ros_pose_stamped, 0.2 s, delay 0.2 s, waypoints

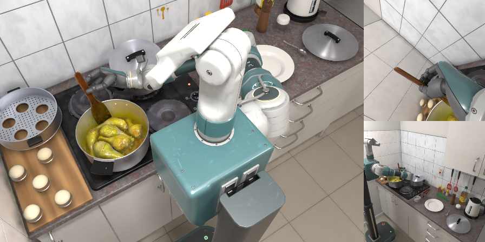R 552 138 245, -24 97 -1, 97 24 7, 2, tips 15 38 124, 24 56 125, 7 55 124, -10 43 56, -22 42 51. Base. Camera -227 243 1084, 49 -30 -82, -52 -85 -1
pose: {position: {x: 0.5520, y: 0.1381, z: 0.2454}, orientation: {x: -0.419, y: -0.576, z: -0.452, w: 0.537}}
gripper: {position: 0.0022}
thumb: {thumb_x: 0.0152, thumb_y: 0.0381, thumb_z: 0.1244}
index: {index_x: 0.0238, index_y: 0.0558, index_z: 0.1248}
middle: {middle_x: 0.0070, middle_y: 0.0547, middle_z: 0.1243}
ring: {ring_x: -0.0100, ring_y: 0.0428, ring_z: 0.0559}
little: {little_x: -0.0219, little_y: 0.0419, little_z: 0.0509}
base: {forward: 0.0000, left: 0.0000, turn_left: 0.000}

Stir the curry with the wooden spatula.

pose: {position: {x: 0.5445, y: 0.1572, z: 0.2461}, orientation: {x: -0.350, y: -0.621, z: -0.384, w: 0.586}}
gripper: {position: 0.0000}
thumb: {thumb_x: 0.0232, thumb_y: 0.0691, thumb_z: 0.1094}
index: {index_x: 0.0214, index_y: 0.0449, index_z: 0.1200}
middle: {middle_x: 0.0047, middle_y: 0.0372, middle_z: 0.1148}
ring: {ring_x: -0.0101, ring_y: 0.0430, ring_z: 0.0558}
little: {little_x: -0.0216, little_y: 0.0419, little_z: 0.0508}
base: {forward: -0.0003, left: 0.0001, turn_left: 0.000}
